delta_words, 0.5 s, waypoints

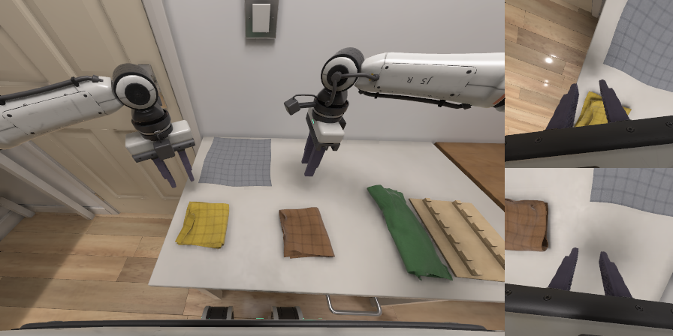R 165 368 338, 0 100 0, 4 0 100, 40. L -203 382 300, 0 100 0, 89 0 45, 40. Base. Head 0 48. Camera 1259, 0 74 67, 100 0 0

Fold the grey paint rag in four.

R left 64 down 19 away 60 tipaway 0 L right 22 down 10 away 88 tipaway 1 ccw 32
